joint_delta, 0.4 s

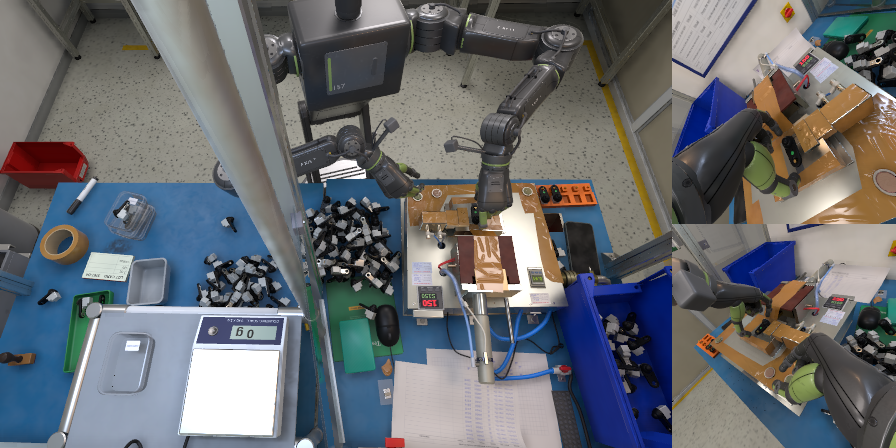R joints 73 30 -75 123 49 -60 110, 408 90 156, -17 74 -65, 99 10 -14, 6, tips 15 32 125, 15 61 125, 6 44 74, -10 41 66, -22 39 60. L joints 102 54 -98 110 68 -65 44, 527 214 142, 3 10 -99, -96 28 0, 43, tips 15 -6 119, 15 -83 117, 6 -44 64, -10 -42 58, -22 -41 52. Torso joints 444. Base. Camera 858 -215 1014, -41 7 -91, 24 97 -3

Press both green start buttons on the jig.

R540464473469545438463499t500500500i500501500m500500500r500500499l500500500 L481658503572484572444498t500498498i500500500m500500509r500501506l501502505
